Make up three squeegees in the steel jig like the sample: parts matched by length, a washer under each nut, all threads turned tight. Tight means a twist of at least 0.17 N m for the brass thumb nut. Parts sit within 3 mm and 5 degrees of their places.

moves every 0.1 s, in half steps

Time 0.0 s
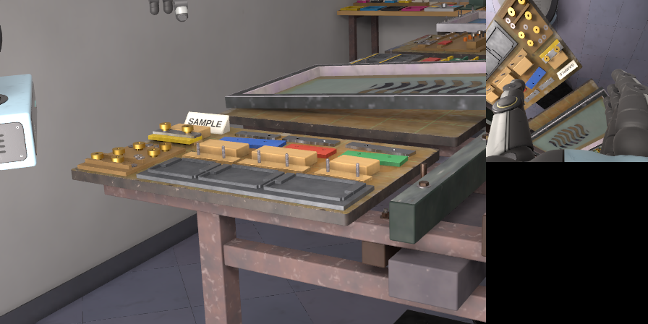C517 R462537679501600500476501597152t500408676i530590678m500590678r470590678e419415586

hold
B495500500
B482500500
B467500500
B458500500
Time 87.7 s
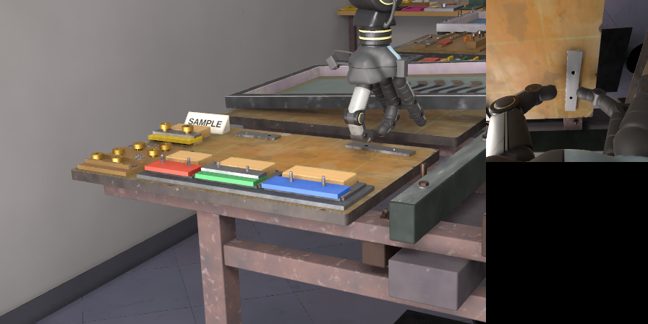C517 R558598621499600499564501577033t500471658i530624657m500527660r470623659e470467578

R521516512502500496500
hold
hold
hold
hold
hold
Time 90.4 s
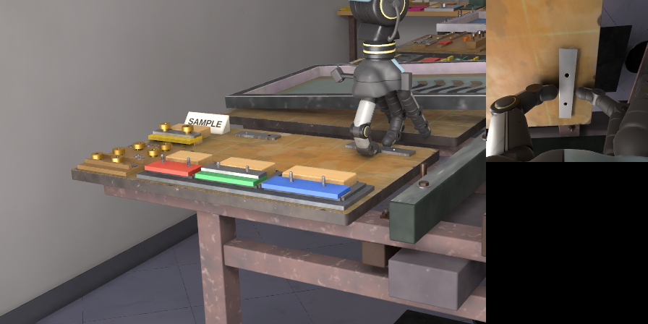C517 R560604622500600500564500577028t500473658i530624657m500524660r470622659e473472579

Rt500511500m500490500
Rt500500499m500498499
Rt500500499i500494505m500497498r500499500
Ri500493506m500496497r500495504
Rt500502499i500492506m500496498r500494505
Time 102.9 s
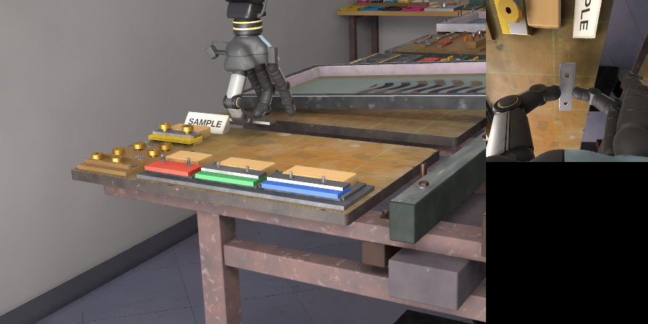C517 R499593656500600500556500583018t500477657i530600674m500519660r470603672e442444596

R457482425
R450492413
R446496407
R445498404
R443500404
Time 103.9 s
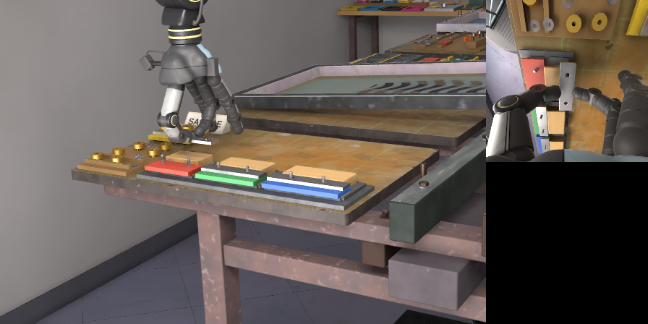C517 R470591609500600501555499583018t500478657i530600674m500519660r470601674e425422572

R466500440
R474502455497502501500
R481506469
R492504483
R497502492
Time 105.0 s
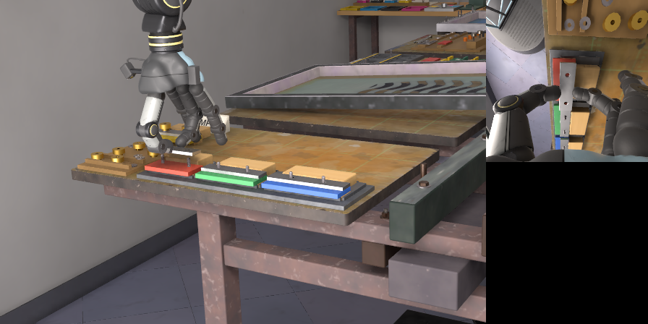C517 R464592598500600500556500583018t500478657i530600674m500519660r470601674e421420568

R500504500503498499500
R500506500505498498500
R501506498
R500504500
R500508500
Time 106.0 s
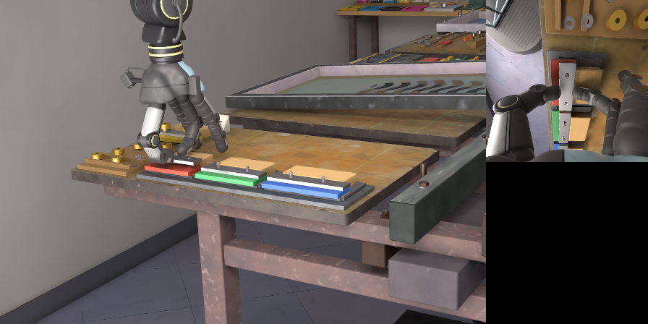C517 R464596598501600502555498583018t500477658i530600674m500519660r470601674e425422568

hold
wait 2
Rt500502499m500498499
Rt500501500m500499500
Rt500499500m500501500
hold
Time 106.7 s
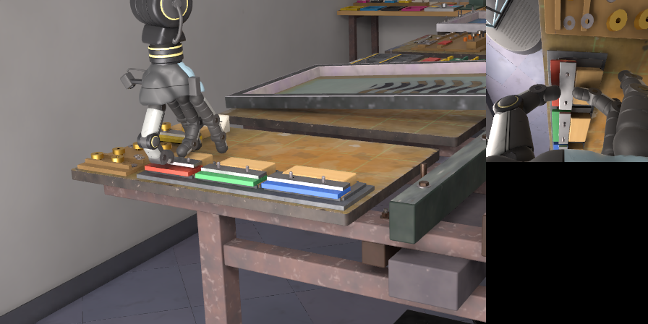C517 R464596598501600502555498583019t500477658i530600674m500519660r470601674e425422568

Rt500498500m500502500
Rt500495500i500512493m500505500r500512493
Rt500495500i500516490m500506500r500516490
Ri500516490m500505500r500516489
Ri500514490r500513490
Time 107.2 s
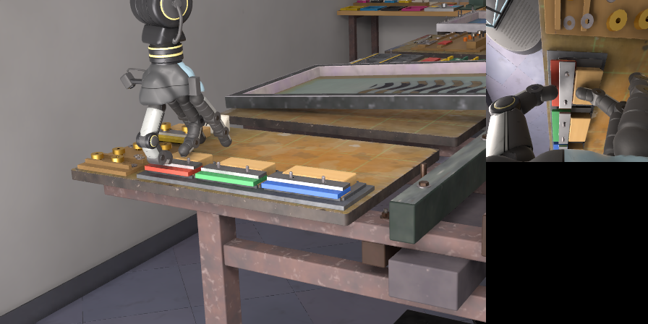C517 R464596598501600502555498583030t500472658i530616664m500526660r470616664e425422568

Ri500510492r500509493
Rr500506495
Ri500503497
hold
Rr500501499
R500494500499500502500
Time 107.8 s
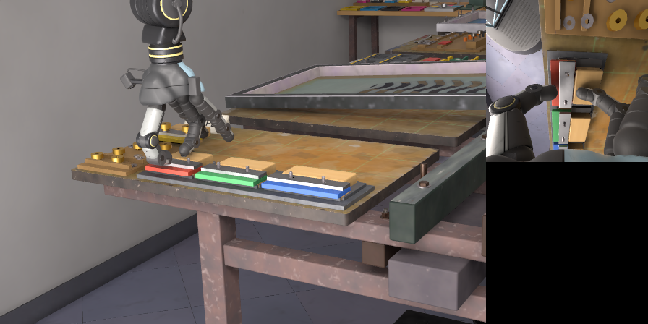C517 R464596598501600502555498583031t500471658i530624657m500526660r470624657e425422568

R500484500495500502500
R494476513493492501500
R483476532495478502500
R471484553499454502500
R460494572500430500500
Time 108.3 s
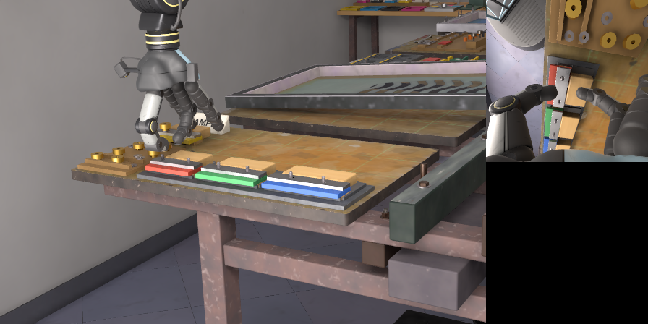C517 R461591605499600498540502592031t500471658i530624657m500526660r470624657e421420570

R454498582500412500500
R452500586500402500500
R454500580502398501500
R456500577502396501500
R456502577502398501500
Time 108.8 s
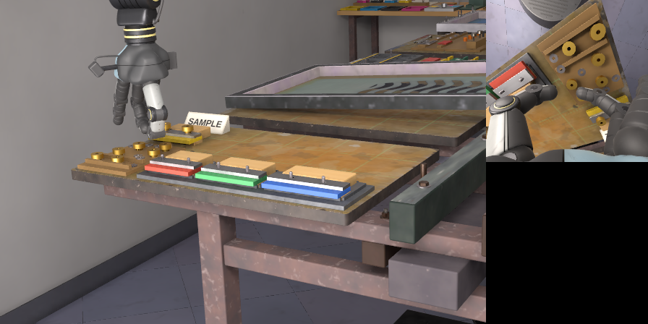C517 R449591626501600498452502588031t500471658i530624657m500526660r470624657e423422576

R454508580502398501500
R457518579502406501500
R460528574502420501500
R466530559502442501500
R477526540502464501500
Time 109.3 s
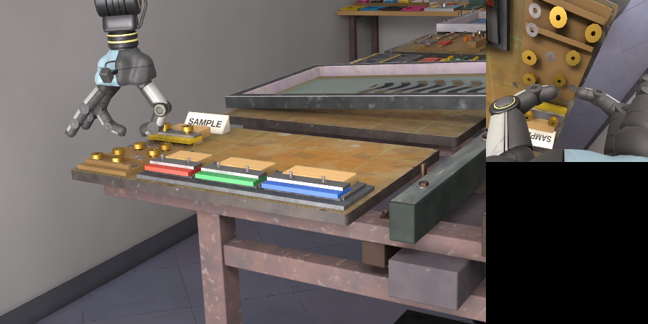C517 R438597646502600499404502528031t500471658i530624657m500526660r470624657e431430585

R487516523502482501500
R495506506500494500500
hold
hold
R500500500
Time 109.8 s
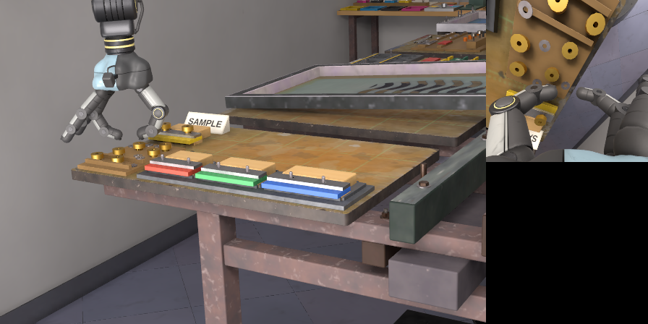C517 R437599649502600499402502520031t500471658i530624657m500526660r470624657e432432588

hold
R500500500
hold
hold
R500502500t500504500m500497500
R503506499500498500500t500505500m500495500
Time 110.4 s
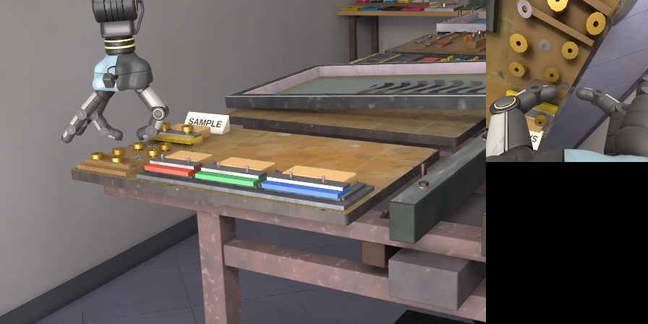C517 R437599649502600499402502520029t500473658i530624657m500525660r470624657e432432588

R503510499
R502512501t500503500m500495500
R500512500t500503500
R498512499t500498500m500499500
R499512497t500501499i500497503m500497499r500497503
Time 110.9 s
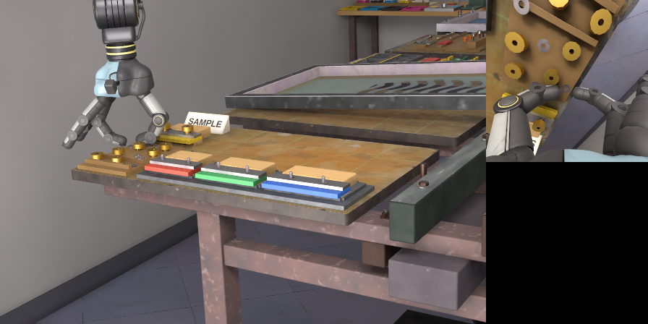C517 R437602649502600499402502519020t500476658i530624657m500520660r470624657e434434590

R500510500t500501500i500501500m500499500r500501500
R500500500t500501500m500499500
Rt500502500i500498502m500497499r500497502
Rt500503499i500493506m500496498r500493506
Ri500491507m500496499r500492507
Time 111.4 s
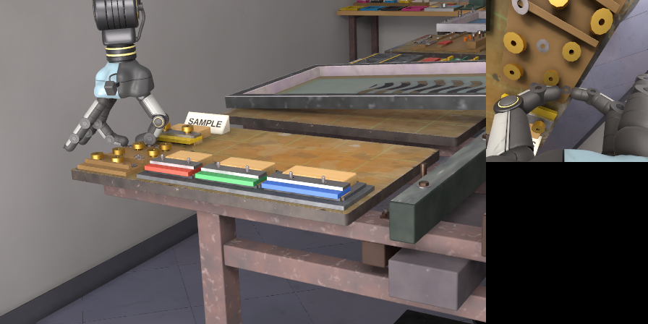C517 R437603649502600499402502519014t500479657i530620661m500516658r470617664e434434590

Ri500492507r500495504
Rt500502500i500492506r500496503
Rt500499501i500504497m500502502r500505495
Rt500502501i500511491m500499502r500511491
Rt500504501m500497502
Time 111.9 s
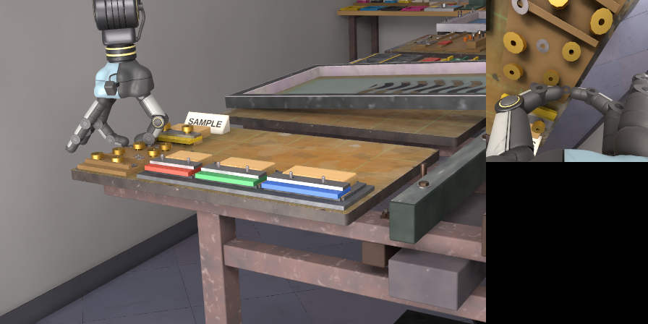C517 R437602649502600499402502519011t500480657i530621661m500515660r470621660e434434590

Rt500505501m500496501
Rt500502500m500499500
Ri500499500m500497498r500499500
Rt500502498i500496504m500496497r500496503
Rt500503498i500493506m500495497r500494505
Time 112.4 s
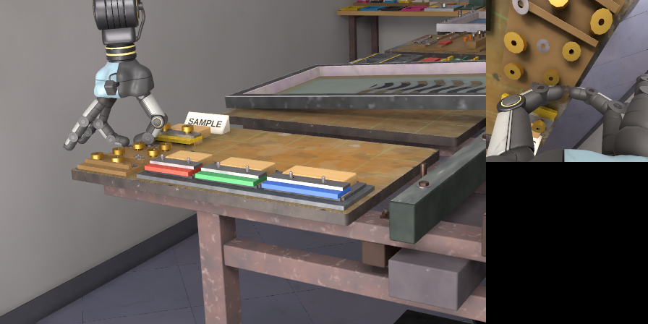C517 R437602649502600499402502519009t500482658i530622659m500514660r470618663e434434590

Ri500492506m500495498r500496503
Ri500492506r500499501
Ri500494505
R500500500i500493505r500501499
R501494498i500495503
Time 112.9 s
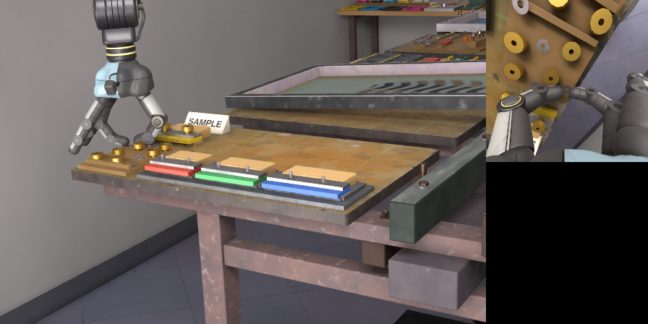C517 R437602649502600499402502519009t500482658i530610668m500514660r470614666e434434590

R502486496i500499500
R502474495i500499500r500498501
R506464492i500496502r500496502
R510462483502498501500
R517466468502496501500r500495503
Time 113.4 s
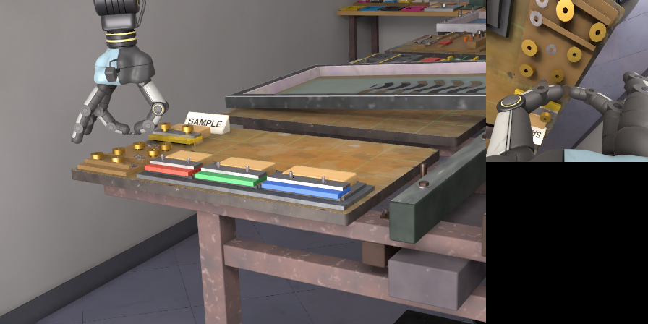C517 R439594646501600500402501518009t500482658i530606670m500514660r470609668e432430583

R528474453500496500500
R534484441500496500500
R541492429500494500500
R548496419500494500500
R549500412500494500500
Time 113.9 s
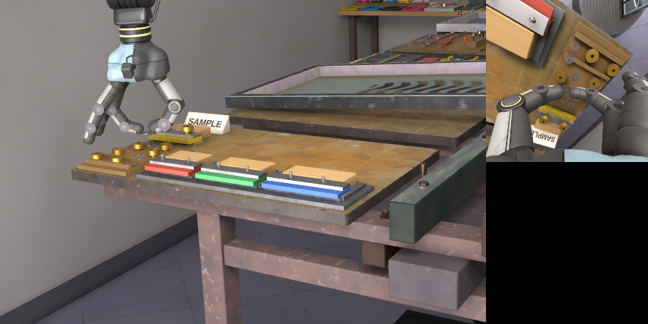C517 R449591628502600500401501513009t500482658i530605671m500514660r470607670e432426568

R548500414498492499500
R543500421498492499500
R540500432
R533502442500498500500
R526502453500498500500
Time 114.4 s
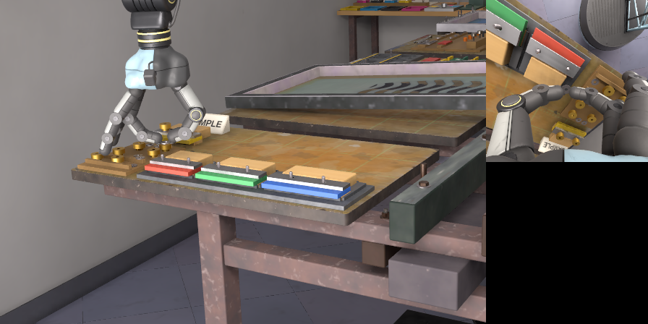C517 R459591609501600501400501508009t500482658i530605671m500514660r470606670e433424554

R518502464498498499500
R513504475498498499500
R508506486
hold
hold
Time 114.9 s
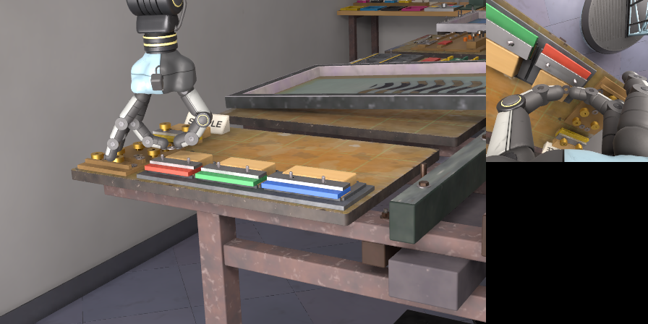C517 R462592604501600500400501507009t500482658i530605671m500514660r470606670e434425551

hold
hold
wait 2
R498500499
R495500498
R492502494
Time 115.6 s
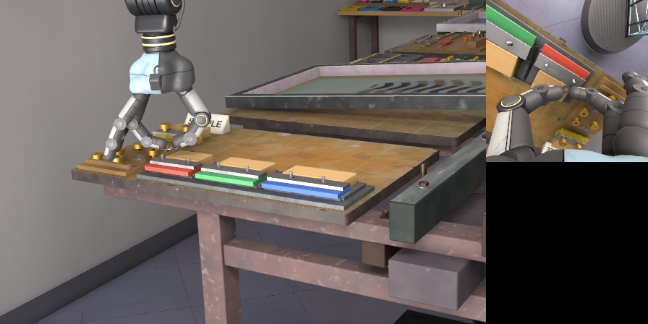C517 R461592604502600500400502507009t500482658i530605671m500514660r470606670e433425551

R490502493
R491502496
R491502496
R489502495
R490502493
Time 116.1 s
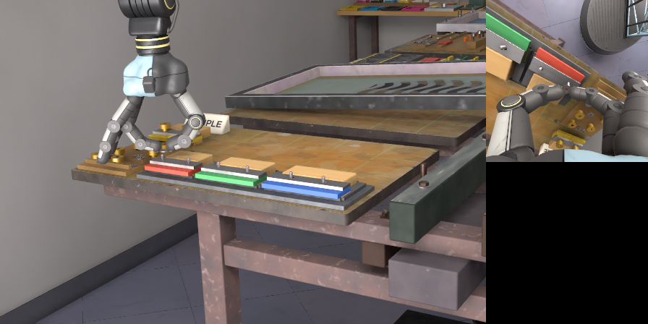C517 R458593603502600500400502507009t500482658i530605671m500514660r470606670e432424551

R492502494
R496504498
R500504500
R500504500
R500506500
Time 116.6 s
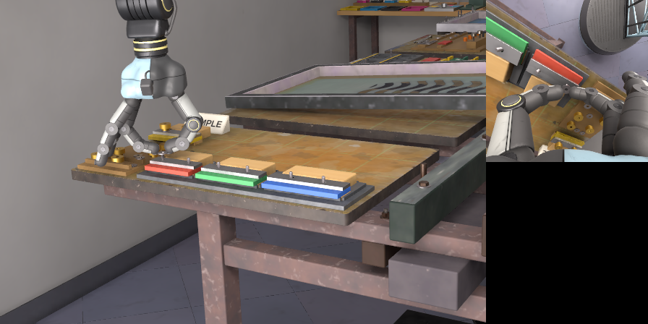C517 R458594602502600500400502507009t500482658i530605671m500514660r470606670e432424552

R500508500
R500510500
R500512500
R500508500
hold
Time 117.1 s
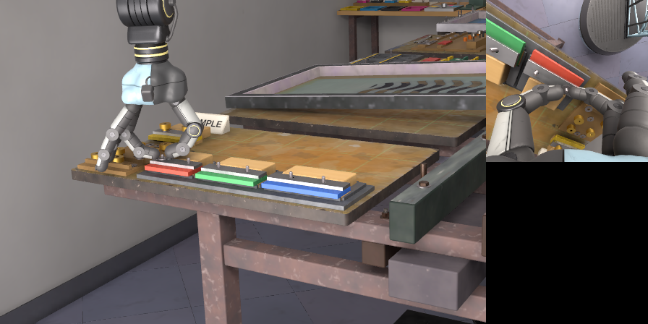C517 R458597602502600500400502507009t500482658i530605671m500514661r470606670e434425553

R498500499
hold
R500500500t500502499r500499501
Rt500501500m500498499r500499500
Rt500499500m500501500r500500499
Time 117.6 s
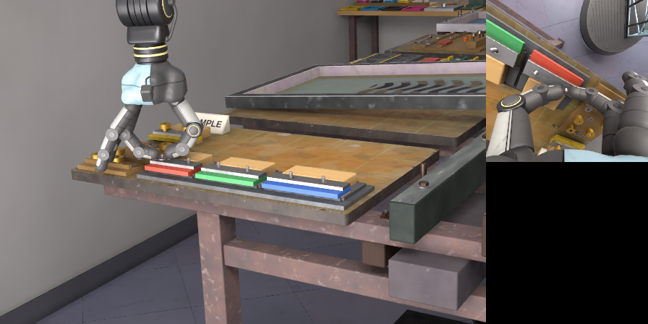C517 R457597602502600500400502507009t500481658i530605671m500514661r470605671e434425554

Rr500501499
Rt500499500
Rt500496500i500508495m500505500r500507496
Rt500497500i500513492r500512492
Rt500498500i500514491r500514490
